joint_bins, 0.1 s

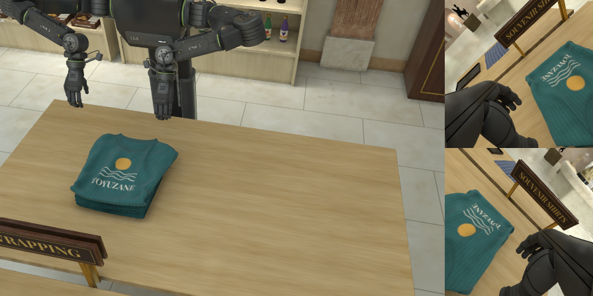R joints 116 53 -120 133 66 -67 83, 434 -160 1103, -14 -1 -99, 99 5 -14, 56, tips 12 5 104, 18 73 105, 3 73 105, -10 73 103, -22 72 92. L joints 115 48 -119 133 65 -70 93, 432 142 1100, -14 -1 -99, -99 -5 14, 55, tips 12 -6 104, 18 -73 105, 3 -73 105, -11 -74 102, -23 -75 92. Torso joints 835. Base. Camera 1501 567 2055, -69 -13 -71, -20 98 1

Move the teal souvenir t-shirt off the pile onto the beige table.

128 128 128 128 128 128 128 178 128 128 128 128 128 128 128 128 128 128 128 128 128 128 128 128 128 128 128 128 128 128 173 128 128 128 128 128 128 128 128 128 128 128 128 128 128 128 128 128 128 128
